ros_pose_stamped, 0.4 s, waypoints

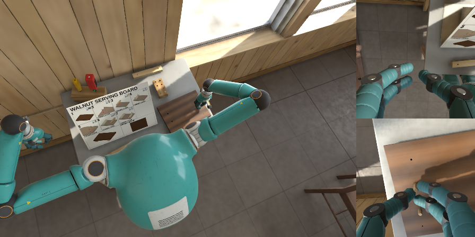R 303 -416 52, -2 3 -100, 0 100 3, 0, tips 0 -9 146, 12 10 148, -12 4 145. L 281 413 308, 1 0 -100, 0 -100 0, 8, tips 0 13 146, 12 -12 147, -12 -12 147. Base. Camera -176 67 1359, 32 -22 -92, -38 -92 9
right_pose: {position: {x: 0.3035, y: -0.4160, z: 0.0520}, orientation: {x: 0.001, y: -1.000, z: -0.014, w: 0.009}}
right_gripper: {position: 0.0000}
right_thumb: {thumb_x: 0.0000, thumb_y: -0.0088, thumb_z: 0.1460}
right_index: {index_x: 0.0115, index_y: 0.0103, index_z: 0.1476}
right_middle: {middle_x: -0.0115, middle_y: 0.0041, middle_z: 0.1454}
left_pose: {position: {x: 0.2808, y: 0.4127, z: 0.3081}, orientation: {x: 1.000, y: 0.000, z: 0.004, w: 0.000}}
left_gripper: {position: 0.0083}
left_thumb: {thumb_x: 0.0000, thumb_y: 0.0133, thumb_z: 0.1455}
left_index: {index_x: 0.0115, index_y: -0.0121, index_z: 0.1467}
left_middle: {middle_x: -0.0115, middle_y: -0.0121, middle_z: 0.1467}
base: {forward: 0.0000, left: 0.0000, turn_left: 0.000}

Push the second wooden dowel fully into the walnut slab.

right_pose: {position: {x: 0.3035, y: -0.4160, z: 0.0514}, orientation: {x: 0.001, y: -1.000, z: -0.014, w: 0.009}}
right_gripper: {position: 0.0132}
right_thumb: {thumb_x: 0.0000, thumb_y: -0.0161, thumb_z: 0.1458}
right_index: {index_x: 0.0115, index_y: 0.0156, index_z: 0.1469}
right_middle: {middle_x: -0.0115, middle_y: 0.0131, middle_z: 0.1463}
left_pose: {position: {x: 0.2809, y: 0.4126, z: 0.3081}, orientation: {x: 1.000, y: 0.000, z: 0.004, w: 0.000}}
left_thumb: {thumb_x: 0.0000, thumb_y: 0.0134, thumb_z: 0.1462}
left_index: {index_x: 0.0115, index_y: -0.0122, index_z: 0.1470}
left_middle: {middle_x: -0.0115, middle_y: -0.0122, middle_z: 0.1470}
